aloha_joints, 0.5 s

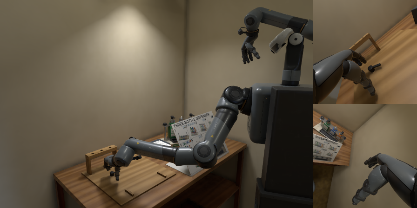R joints 143 30 -81 62 -69 104 -149, 386 117 621, -7 -39 -92, 89 39 -23, 96, tips 17 -13 122, 29 106 123, 6 107 125, -18 107 121. L joints -42 18 74 83 77 -45 -40, -56 787 53, 18 24 -95, -54 -79 -30, 79, tips 17 2 123, 28 -92 124, 6 -96 124, -13 -40 67. Torso joints 721. Base. Camera -967 268 653, 93 29 -23, 29 -96 -1
[-0.740, 0.316, 1.289, 1.449, 1.335, -0.786, -0.692, 0.83, 0.017, 0.002, 0.123, 0.028, -0.092, 0.124, 0.006, -0.096, 0.124, -0.013, -0.040, 0.067, 2.495, 0.529, -1.406, 1.090, -1.204, 1.822, -2.595, 1.00, 0.017, -0.013, 0.122, 0.029, 0.106, 0.123, 0.006, 0.107, 0.125, -0.018, 0.107, 0.121, 0.721, 0.000, 0.000, 0.000]

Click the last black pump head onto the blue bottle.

[-0.777, 0.625, 1.183, 1.254, 1.301, -1.028, -0.599, 0.50, 0.017, -0.012, 0.123, 0.027, -0.075, 0.125, 0.006, -0.073, 0.124, -0.013, -0.041, 0.067, 2.495, 0.529, -1.406, 1.089, -1.204, 1.823, -2.595, 1.00, 0.017, -0.013, 0.122, 0.029, 0.106, 0.124, 0.006, 0.107, 0.125, -0.018, 0.107, 0.121, 0.722, 0.000, 0.000, 0.000]
